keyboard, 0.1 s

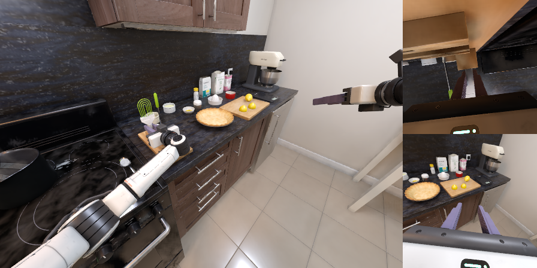R 472 193 494, -5 47 88, 100 0 6, 50. L -255 348 559, -69 14 71, -72 0 -70, 19. Base. Head -6 35. Camera 432, 0 57 82, 100 0 0

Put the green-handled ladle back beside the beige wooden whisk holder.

L> z31
